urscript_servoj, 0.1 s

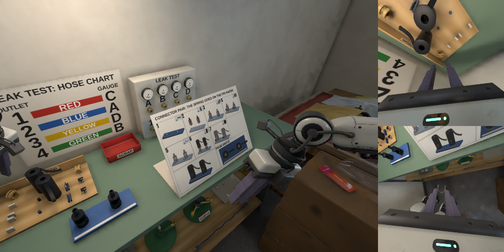R joints 106 71 -116 119 -75 57 -143, 404 -217 118, 9 43 -90, 8 -90 -42, 24. L joints 72 32 -53 45 36 -91 -102, 647 474 108, 14 38 -91, -96 29 -2, 35. Torso joints 386. Base. Camera 156 -20 553, 80 -19 -56, -23 -97 0
servoj([1.8476, 1.2371, -2.0250, 2.0758, -1.3078, 0.9865, -2.4914]) # right
rq_move(206) # right
servoj([1.2522, 0.5534, -0.9200, 0.7866, 0.6304, -1.5901, -1.7852]) # left
rq_move(185) # left
set_torso([0.386])
set_base([0.000, 0.000, 0.0000])

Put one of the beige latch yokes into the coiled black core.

rq_move(219) # right
servoj([1.1962, 0.5559, -0.9664, 0.8374, 0.5616, -1.5498, -1.7307]) # left
set_base([0.000, 0.000, 0.0002])
